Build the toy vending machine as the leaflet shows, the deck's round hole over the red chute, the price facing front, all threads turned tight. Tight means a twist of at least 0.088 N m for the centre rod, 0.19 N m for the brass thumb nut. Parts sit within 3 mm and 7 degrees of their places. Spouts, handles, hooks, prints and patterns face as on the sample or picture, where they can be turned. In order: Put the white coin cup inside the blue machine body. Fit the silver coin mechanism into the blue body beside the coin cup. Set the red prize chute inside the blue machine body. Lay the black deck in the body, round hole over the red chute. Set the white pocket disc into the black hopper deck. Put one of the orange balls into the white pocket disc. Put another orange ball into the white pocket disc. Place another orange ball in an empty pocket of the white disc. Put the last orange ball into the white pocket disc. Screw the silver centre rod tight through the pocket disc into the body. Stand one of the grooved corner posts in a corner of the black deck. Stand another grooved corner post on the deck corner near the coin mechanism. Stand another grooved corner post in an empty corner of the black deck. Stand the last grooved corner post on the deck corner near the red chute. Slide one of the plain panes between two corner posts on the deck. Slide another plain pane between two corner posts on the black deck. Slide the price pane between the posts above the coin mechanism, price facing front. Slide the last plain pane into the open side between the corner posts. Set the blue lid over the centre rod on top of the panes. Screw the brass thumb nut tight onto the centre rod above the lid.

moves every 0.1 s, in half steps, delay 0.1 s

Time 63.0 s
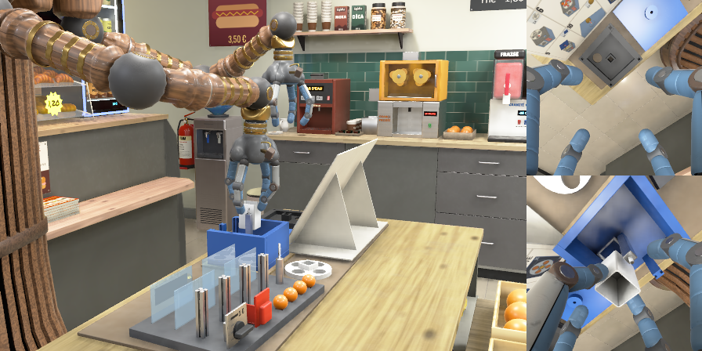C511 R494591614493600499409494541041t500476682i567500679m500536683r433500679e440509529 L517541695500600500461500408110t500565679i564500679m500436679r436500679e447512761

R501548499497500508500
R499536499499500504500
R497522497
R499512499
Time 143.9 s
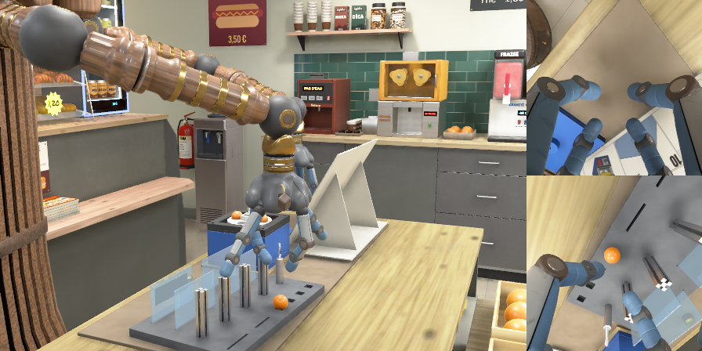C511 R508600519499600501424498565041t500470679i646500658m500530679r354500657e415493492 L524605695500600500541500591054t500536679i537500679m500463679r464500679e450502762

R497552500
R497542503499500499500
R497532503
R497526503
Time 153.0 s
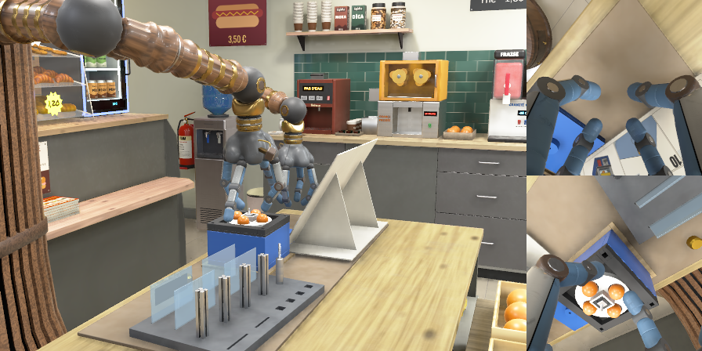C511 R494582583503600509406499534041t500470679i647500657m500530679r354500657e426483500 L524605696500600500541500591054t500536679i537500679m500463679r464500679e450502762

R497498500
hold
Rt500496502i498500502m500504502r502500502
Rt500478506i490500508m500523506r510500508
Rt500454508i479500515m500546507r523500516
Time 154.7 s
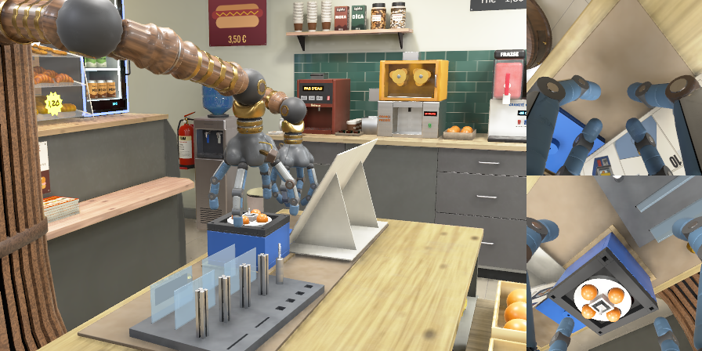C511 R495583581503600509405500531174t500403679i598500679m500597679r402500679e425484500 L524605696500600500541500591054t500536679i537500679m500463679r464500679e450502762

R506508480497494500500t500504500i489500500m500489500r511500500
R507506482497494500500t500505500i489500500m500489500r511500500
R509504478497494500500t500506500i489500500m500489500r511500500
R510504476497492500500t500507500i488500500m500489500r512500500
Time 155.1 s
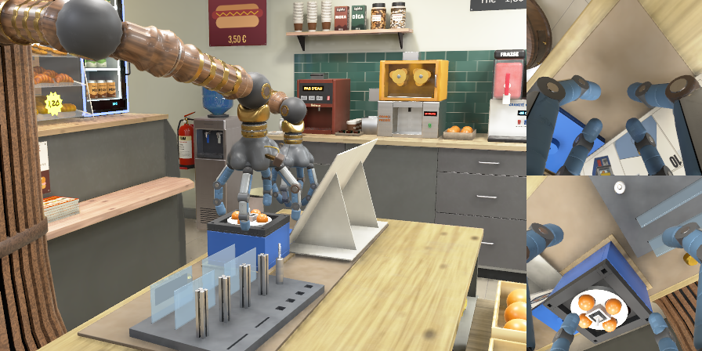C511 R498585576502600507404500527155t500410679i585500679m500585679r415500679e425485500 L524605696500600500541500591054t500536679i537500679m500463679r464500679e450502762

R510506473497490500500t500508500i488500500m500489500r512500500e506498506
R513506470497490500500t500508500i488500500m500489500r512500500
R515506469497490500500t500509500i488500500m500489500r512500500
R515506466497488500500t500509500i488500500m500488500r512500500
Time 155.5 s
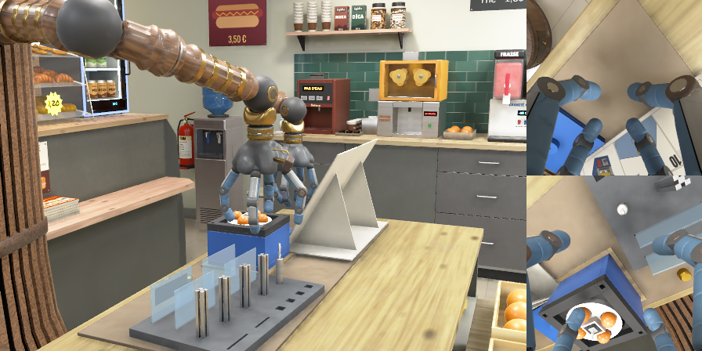C511 R501587570501600505402500519133t500420679i571500679m500572679r429500679e425484500 L524605696500600500541500591054t500536679i537500679m500463679r464500679e450502762

R515506463497488500500t500509500i488500500m500488500r512500500
R516506465497490500500t500509500i488500500m500488500r512500500
R513506468497490500500t500511500i488500500m500488500r512500500
R513506470496490499500t500511500i488500500m500487500r512500500
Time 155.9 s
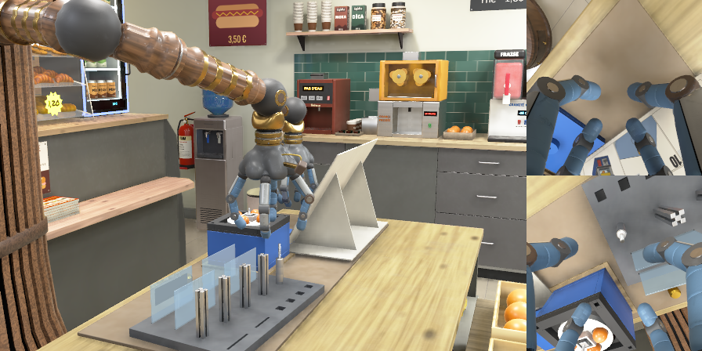C511 R505589562500600503401499510107t500431679i557500679m500558679r443500679e425485500 L524605695500600500541500591054t500536679i537500679m500463679r464500679e450502762

R510508473496490499500t500512500i488500500m500487500r512500500e508500509
R509510475497492500500t500513500i488500500m500487500r512500500
R509510478497492500500t500513500i487500500m500487500r513500500
R507512482499494499500t500513500i487500500m500487500r513500500
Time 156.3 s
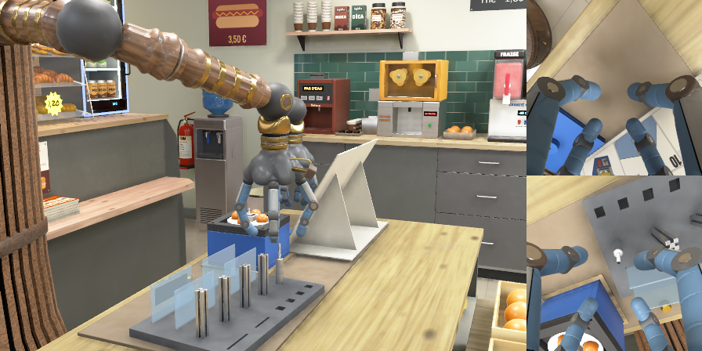C511 R507591557500600501400500503076t500447679i543500679m500543679r457500679e425486500 L524605696500600500541500591054t500536679i537500679m500463679r464500679e450502762

R504514485499496499500t500513500i487500500m500486500r513500500
R504516485499496499500t500513499i487500499m500486499r513500499
R503516489499496499500t500514499i494500499m500493499r506500499
R502516493500496500500t500513499i494500499m500494499r506500499
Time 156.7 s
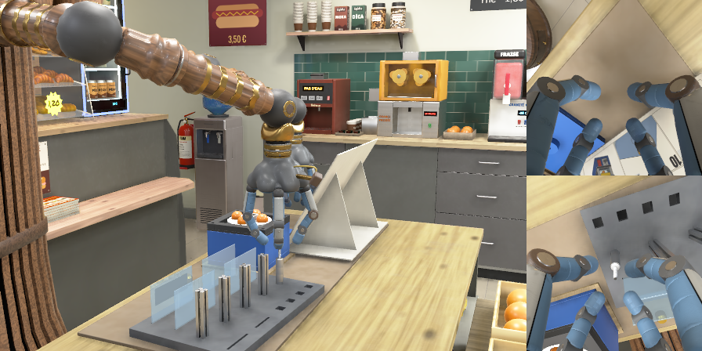C511 R509595554500600500400500500045t500463679i529500679m500528679r471500679e425488501 L524605695500600500541500591054t500536679i537500679m500463679r464500679e450502762

R501516496t500511500i496500500r503500500
R500514497t500501499i494500498m500493498r506500498
R499508499499500499500t500501500i499500500m500499500r501500500
Rt500501500i499500500m500499500r501500500
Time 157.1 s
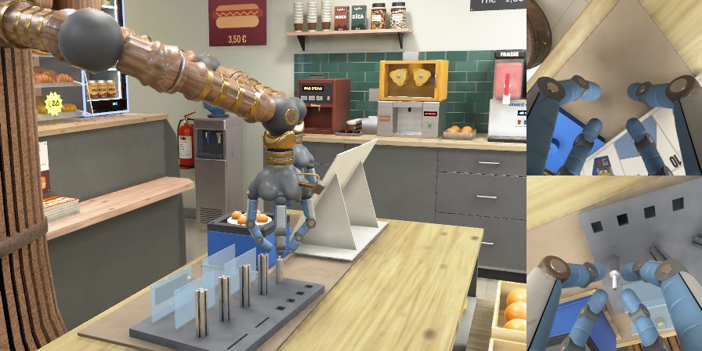C511 R510598553500600500400500499033t500471678i524500678m500523678r476500678e426490501 L524605696500600500541500591054t500536679i537500679m500463679r464500679e450502762

Rt500507498i494500497m500494497r506500497
Rt500501501i500500501m500501501r500500501
R497500500t500501500i499500500m500499500r501500500
R496506499t500499501i504500502m500504502r496500502
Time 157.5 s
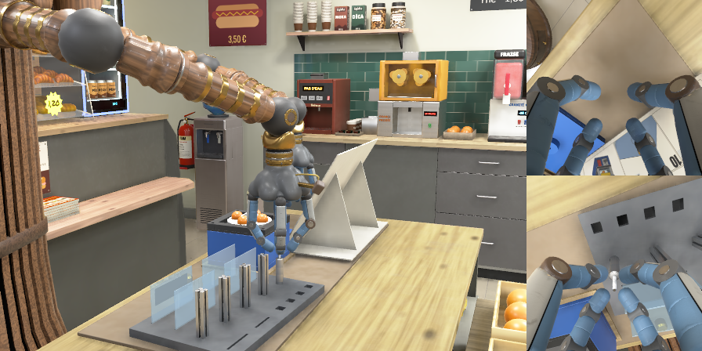C511 R510598553500600500400500499029t500474678i523500678m500522678r477500678e426490501 L524605696500600500541500591054t500536679i537500679m500463679r464500679e450502762

R496516499i502500501m500503501r498500501e508510511
R497526500e512514516
R499530501
R497526500500500500500
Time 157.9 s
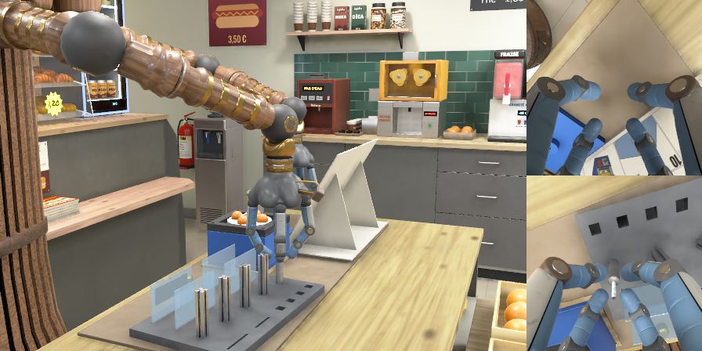C511 R509604553500600500400500499031t500474678i525500679m500525679r475500679e426493503 L524605695500600500541500591054t500536679i537500679m500463679r464500679e450502762

R496516499
hold
R499500499
hold
hold
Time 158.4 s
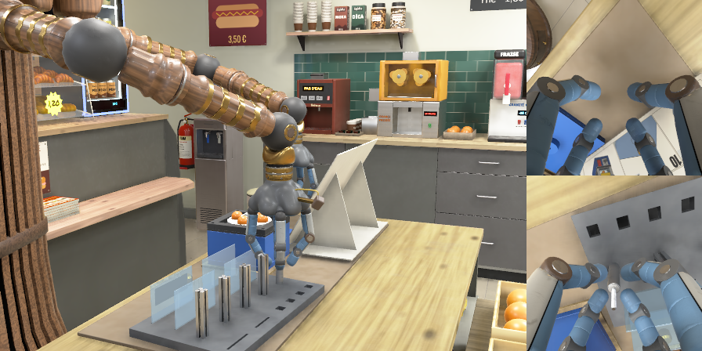C511 R509606553500600500400500499031t500474678i525500679m500525679r475500679e426494503 L524605696500600500541500591054t500536679i537500679m500463679r464500679e450502762

Rt500502500i497500500m500497500r503500500
Rt500507500i492500500m500492500r508500500
Rt500511501i488500500m500488500r512500500
Rt500511501i494500500m500494500r508500500
Rt500505500i494500499m500494499r506500499
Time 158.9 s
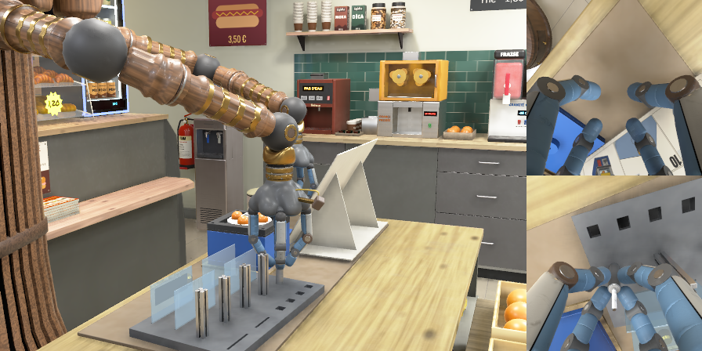C511 R509606553500600500400500499014t500484680i517500680m500517680r483500680e426494503 L524605696500600500541500591054t500536679i537500679m500463679r464500679e450502762

Rt500503497i494500496m500493496r506500496
Rt500509493i483500490m500482490r517499490
Rt500516490i476500485m500475485r524500485
R497496500t500518489i474500483m500474483r526500483
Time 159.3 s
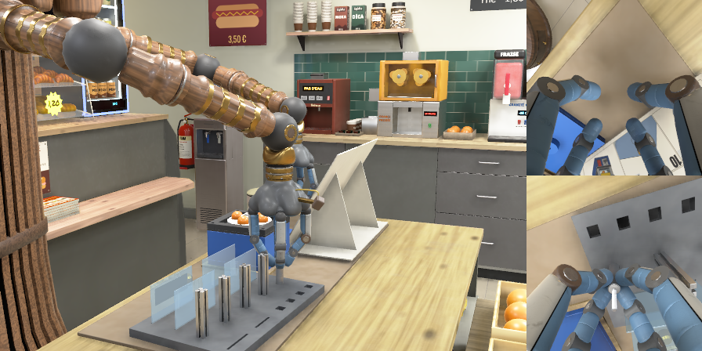C511 R509606553500600500400500499011t500485678i515500678m500515679r485500679e426494503 L524605696500600500541500591054t500536679i537500679m500463679r464500679e450502762

R497486500t500519489i472500482m500473482r528501482
R497470500t500519488m500472481r528501481
R497452500
R496436501500498500500r528500481e506466497
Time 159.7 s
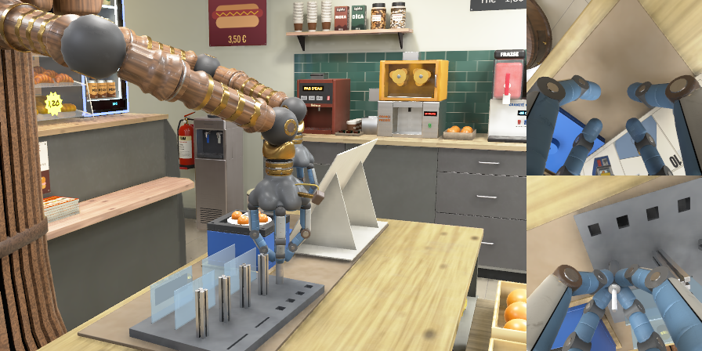C511 R509600553500600500400500499010t500485678i515500678m500515679r485500678e426491502 L524605696500600500541500591054t500536679i537500679m500463679r464500679e450502762

R494428508500496500500e507458499
R491426520500492500500
R484426541501480501500
R476430562501470501500
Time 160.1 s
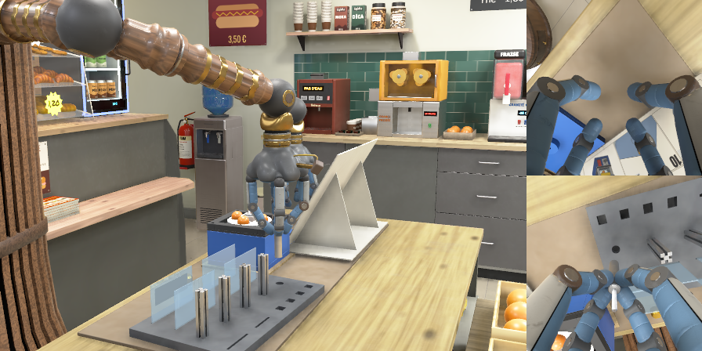C511 R508584558500600500400500491010t500485678i515500678m500515679r485500678e426481500 L524605695500600500541500591054t500536679i537500679m500463679r464500679e450502762

R470438582499462501500e522466523
R465448596499456501500e532468533
R463460603500454500500e533476537
R462472604501452501500e536490543
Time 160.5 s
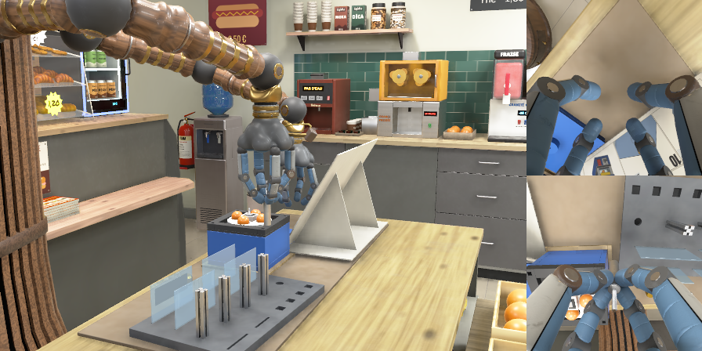C511 R501573578501600499409500459010t500485678i515500678m500515679r485500678e431474505 L524605696499600500541501591054t500536679i537500679m500463679r464500679e450503762

R465476598501454501500e537494547
R463488591501458501500e535504547
R471492576501464501500e530504543
R476494559501472501500
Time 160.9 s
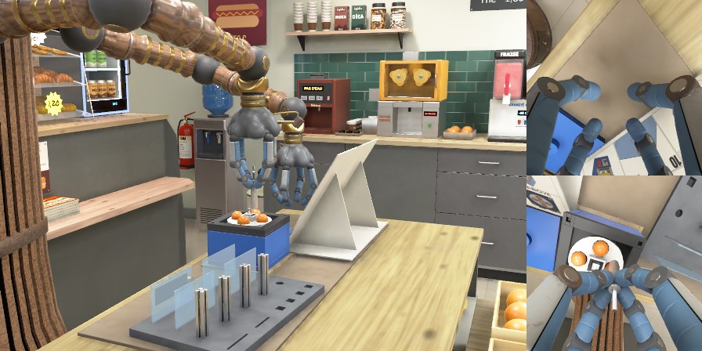C511 R494570598500600499427500432010t500485678i515500678m500515679r485500678e438472514 L524605696500600500541501591054t500536679i537500679m500463679r464500679e450502762

R482498537500482500500
R488504520500490500500
hold
R497500500
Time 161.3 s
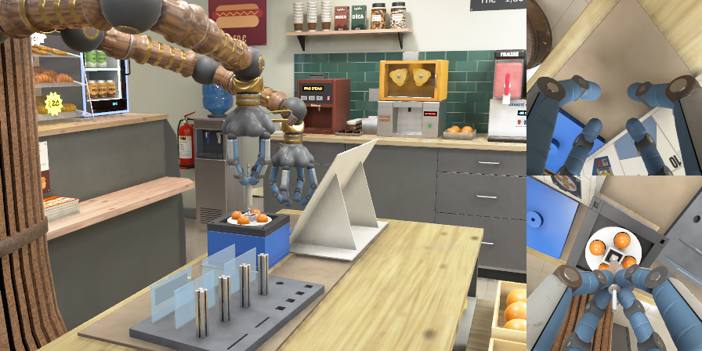C511 R492570604500600499433499425010t500485678i515500678m500515679r485500678e440473518 L524605696500600500541501591054t500536679i537500679m500463679r464500679e450502762

R497498497503500500500
hold
hold
hold
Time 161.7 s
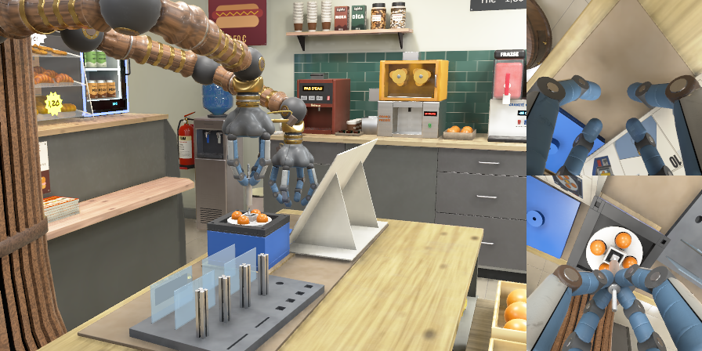C511 R492570604500600500434500425010t500485678i515500678m500515679r485500678e439473517 L524605696500600500541500591054t500536679i537500679m500463679r464500679e450502762

R499500499
R500502497
R497506497
R497508497499500499500
R497508497
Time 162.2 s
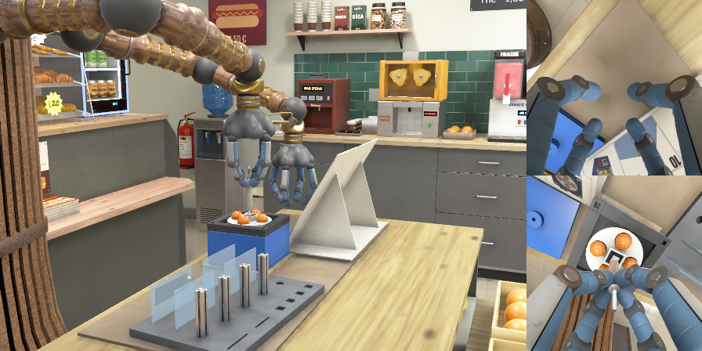C511 R492572604500600500433500425010t500485678i515500678m500515679r485500678e440474517 L524605696500600500541501591054t500536679i537500679m500463679r464500679e450502762

R496508499
R496510499
R499510499
R499508499
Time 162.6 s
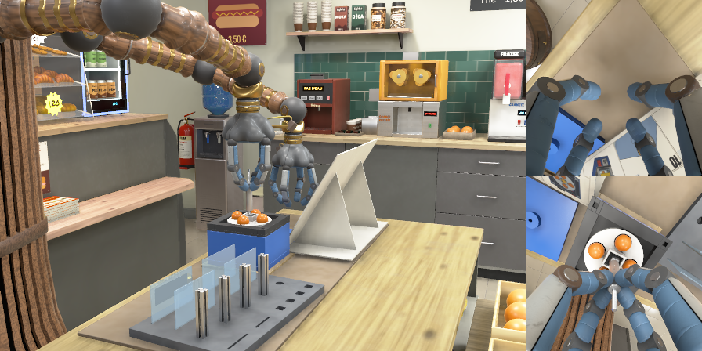C511 R492574604500600499433500425010t500485678i515500678m500515679r485500678e440476518 L524605696500600500541501591054t500536679i537500679m500463679r464500679e450502762

R496506499
hold
R499498499
hold
hold
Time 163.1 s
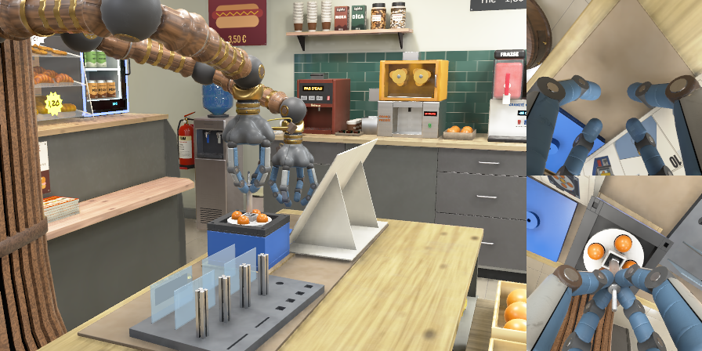C511 R492575604500600499434500425010t500485678i515500678m500515679r485500678e440476518 L524605696500600500541501591054t500536679i537500679m500463679r464500679e450502762

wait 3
R500498500500522500500t500519488i471500480m500470479r530501479
R500498500500548500500
R499500499501570499500t500520487i470500479m500469478e500510500
R499500499501586499500
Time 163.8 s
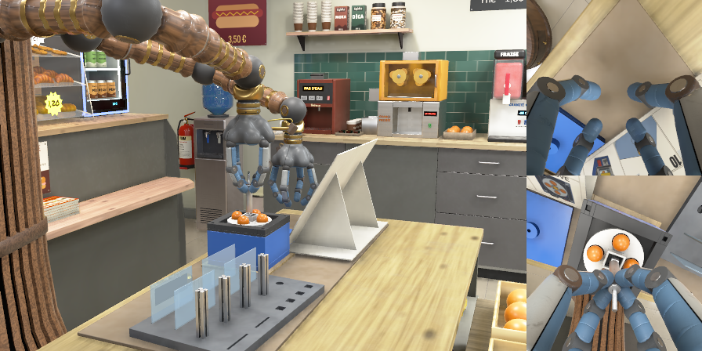C511 R492575604500600499417499444010t500485678i515500678m500515679r485500678e440477518 L524605696500600500541500591054t500536679i537500679m500463679r464500679e450502762

R499500499500592500500e503512506
R500500500500594500500
R500500500500594500500e503510506
R499500499500594500500
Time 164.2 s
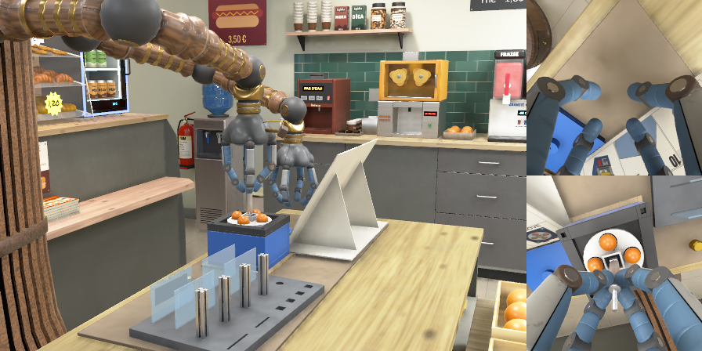C511 R492575604499600500401499511010t500486678i515500678m500515678r485500678e439479517 L524605696500600500541501591054t500536679i537500679m500463679r464500679e450502762

R497500500499594499500e503514506
R499500501499594499500e503512506
R500500500500594500500
R499500499501594499500e501514504
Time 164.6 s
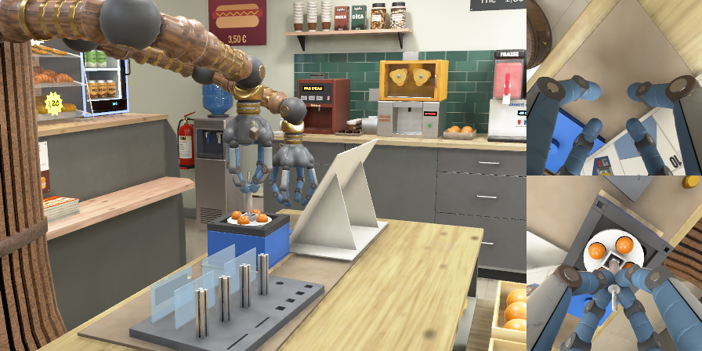C511 R492575604499600499433500574010t500485678i515500678m501515678r485500678e439482517 L524605696500600500541500591054t500536679i537500679m500463679r464500679e450502762

R499500499501592499500
R500500500500592500500e503510506
R500500500500594500500
R500500500500594500500e500516503
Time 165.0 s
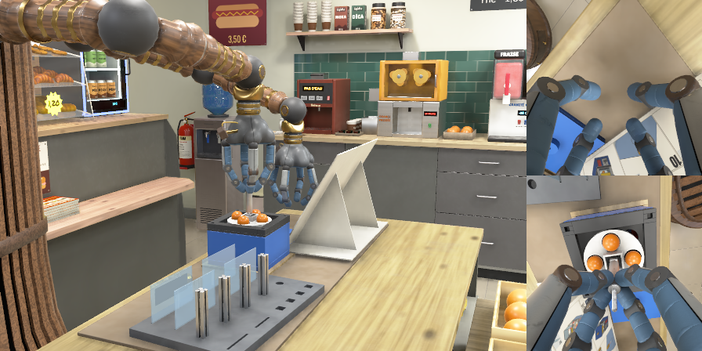C511 R492575604499600500497500600010t500485678i515500678m501515678r485500678e439483517 L524605696500600500541500591054t500536679i537500679m500463679r464500679e450502762

R499500499500594500500
R499500499500594500500e500516503
R500500500500594500500
R500500500500594500500e500514503
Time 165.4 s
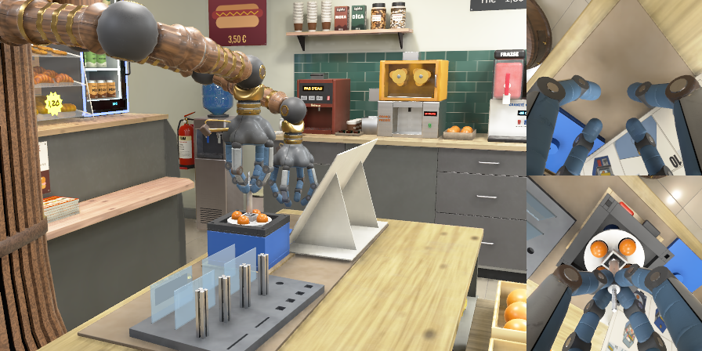C511 R492575604499600500564500577010t500485678i515500678m500515678r485500678e438487516 L524605696500600500541500591054t500536679i537500679m500463679r464500679e450502762

R499500499501594499500
R499502499500594497500e497518500
R500500500500594500500
R500500500500592500500e500520506
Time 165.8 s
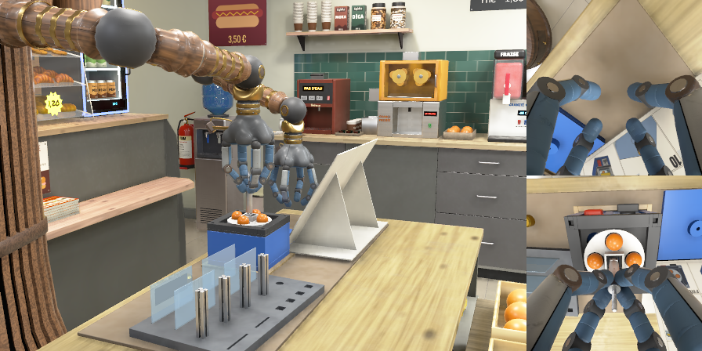C511 R492575604500600500599500515010t500485678i515500678m500515678r485500678e437490516 L524605696500600500541500591054t500536679i537500679m500463679r464500679e450502762

R500502500500592500500
R500502500500594500500e500520506
R499500499500594500500
R497502500500594500500e499520504
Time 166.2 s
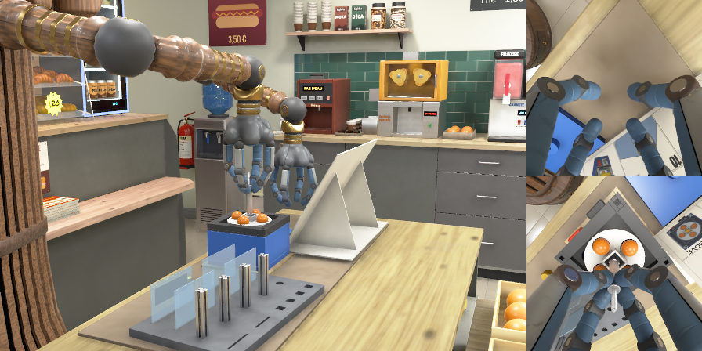C511 R492575604500600500584500446010t500485678i515500678m500515678r485500678e436494516 L524605696500600500541500591054t500536679i537500679m500463679r464500679e450502762

R500502500501594499500
R499502499500594497500e498524507
R497502500499594499500
R500502500500588500500e500522508
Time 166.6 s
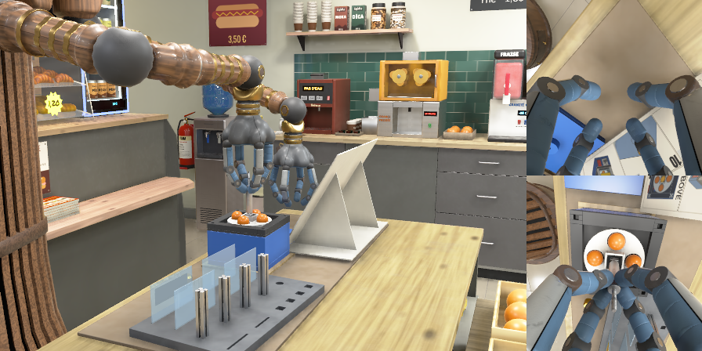C511 R492575604500600500528500404010t500485678i515500678m500515678r485500678e435498516 L524605696500600500541500591054t500536679i537500679m500463679r464500679e450502762

R500502500500568500500
R499502499500544500500
R499500499501522499500
hold
